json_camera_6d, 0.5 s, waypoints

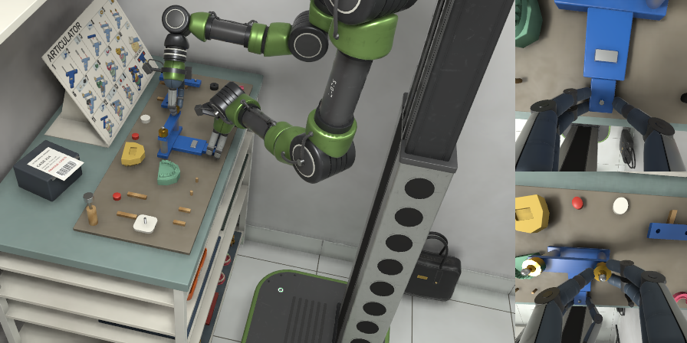R -229 -179 1605, -9 72 69, 5 -69 73, 15, tips 0 -17 145, 12 16 146, -12 16 146. L -116 -65 1609, -28 68 68, 20 -65 73, 28, tips 0 23 144, 12 -22 146, -12 -22 146. Base. Camera 1947, 8 -73 -68
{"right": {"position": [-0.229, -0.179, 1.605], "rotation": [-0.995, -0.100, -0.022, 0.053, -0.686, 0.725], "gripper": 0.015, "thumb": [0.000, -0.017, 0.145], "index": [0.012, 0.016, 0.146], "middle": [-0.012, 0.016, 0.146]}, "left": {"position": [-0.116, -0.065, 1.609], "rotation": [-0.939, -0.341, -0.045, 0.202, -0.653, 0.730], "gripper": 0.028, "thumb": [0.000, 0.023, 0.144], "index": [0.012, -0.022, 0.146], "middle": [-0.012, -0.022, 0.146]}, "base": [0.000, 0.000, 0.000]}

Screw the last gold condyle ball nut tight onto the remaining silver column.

{"right": {"position": [-0.232, -0.179, 1.606], "rotation": [-0.251, -0.681, 0.687, 0.965, -0.117, 0.237], "gripper": 0.000, "thumb": [0.000, -0.010, 0.142], "index": [0.012, 0.010, 0.144], "middle": [-0.012, 0.009, 0.144]}, "left": {"position": [-0.116, -0.065, 1.609], "rotation": [-0.939, -0.340, -0.047, 0.201, -0.655, 0.729], "gripper": 0.013, "thumb": [0.000, -0.001, 0.135], "index": [0.012, -0.001, 0.138], "middle": [-0.012, 0.000, 0.138]}, "base": [0.000, 0.000, 0.000]}
